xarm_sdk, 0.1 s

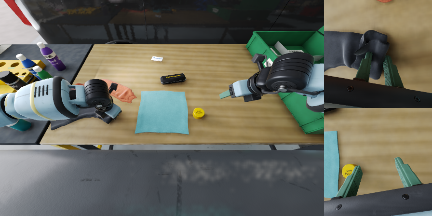R 468 -287 140, 42 7 -91, 18 -98 1, 65. L 437 246 21, 16 17 -97, -47 -85 -23, 24. Base. Head 0 58. Camera 163 0 519, 53 0 -85, 0 -100 0
right.set_servo_cartesian([468.1, -287.0, 139.6, 179.4, -25.1, 10.4])
right.set_gripper_position(506)
left.set_servo_cartesian([436.8, 246.2, 21.3, -166.9, -3.1, -29.5])
left.set_gripper_position(185)
base.move(0.0, 0.0, 0.0)
head.move(0.1, 57.9)

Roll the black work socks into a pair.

right.set_servo_cartesian([468.1, -286.9, 139.6, 179.4, -25.1, 10.4])
left.set_servo_cartesian([438.2, 248.9, 19.4, -170.9, -3.1, -29.2])
left.set_gripper_position(162)
